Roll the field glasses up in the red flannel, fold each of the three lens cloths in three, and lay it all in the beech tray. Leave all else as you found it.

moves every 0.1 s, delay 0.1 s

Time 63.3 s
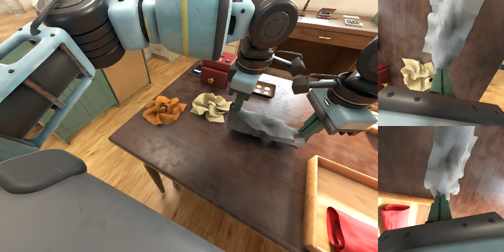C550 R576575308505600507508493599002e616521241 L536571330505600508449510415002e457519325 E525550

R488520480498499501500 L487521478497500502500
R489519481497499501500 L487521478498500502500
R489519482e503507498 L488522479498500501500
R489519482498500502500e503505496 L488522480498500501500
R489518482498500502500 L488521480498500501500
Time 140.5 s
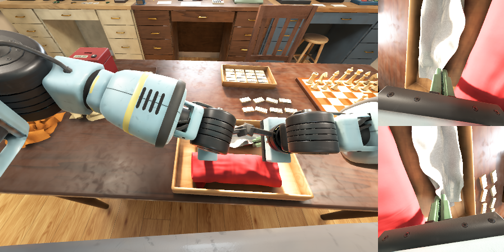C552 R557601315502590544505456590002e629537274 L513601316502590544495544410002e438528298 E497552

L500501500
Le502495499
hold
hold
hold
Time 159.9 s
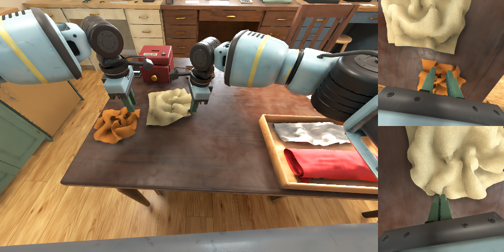C552 R507599351486599499484498599002e574537304 L452585342500600500504500400025e397529288 E497552

R507500498499503502500 L502502503
R503500499
hold
hold
L504502498500499500500
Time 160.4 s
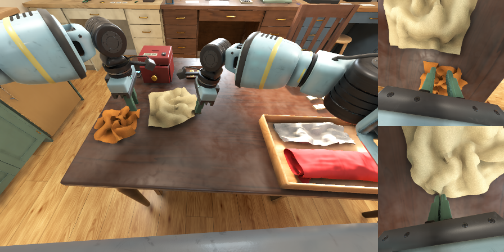C552 R510599350483598499488499599002e580538304 L453585343500600500504500400025e399529289 E497552

L509504496500498500500
L512506494500498500500
L513508494500498500500
L515511493500497500500
L516512492500497500500
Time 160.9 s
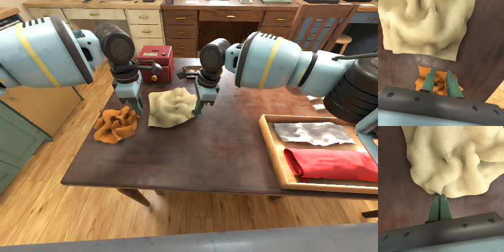C552 R510599350483598499488499599002e580538304 L458589341500600500508500400025e400530290 E497552

L516512493500497500500
L514512493500497500500
L512513494500498500500e506503503
L510512496500499500500e505501502
L506510498500499500500
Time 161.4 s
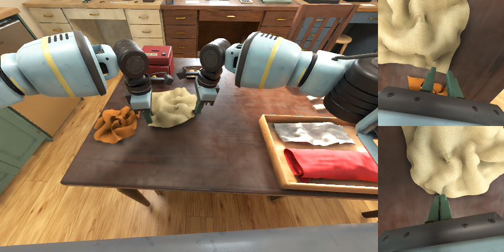C552 R510599350483598499488499599002e580538304 L467596337500600500513500401025e405533292 E497552

L501511499
L500512500
L500512500
L500511500
L500510500
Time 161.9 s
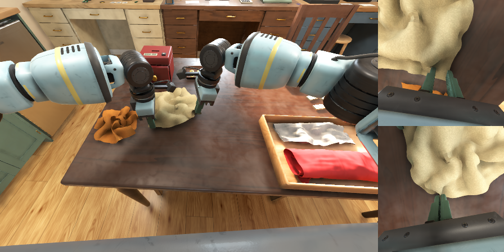C552 R510599350483598499488499599002e580538304 L467602337500600500514500401025e405536292 E497552

L500507500
L500505500
hold
hold
L500504500500500500496
L500504501500500500490
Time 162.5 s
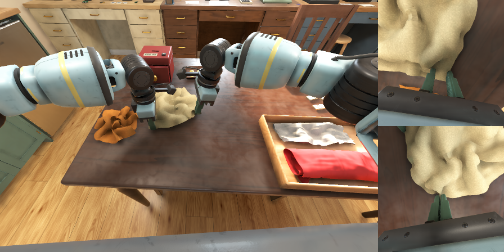C552 R510599350483598499488499599002e580538304 L467603337500600500513500401025e405537292 E497552

L499504502
L499504502500500500497
L499504503
L499504503500500500495
hold
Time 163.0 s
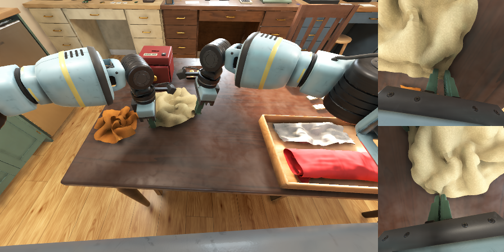C552 R510599350483598499488499599002e580538304 L467603338500600500513500401014e405537293 E497552

L499504502500500500497
hold
L499504502
L499505503
L499504503
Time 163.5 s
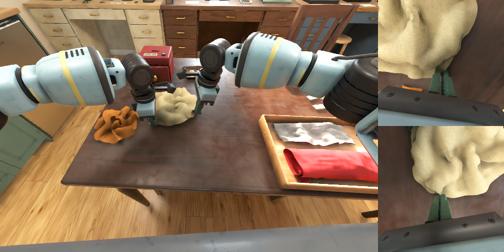C552 R510599350483598499488499599002e580538304 L467603339500600500513500401005e406538293 E497552

hold
L499503501500500500495
L499501500
L499499500
L499496500
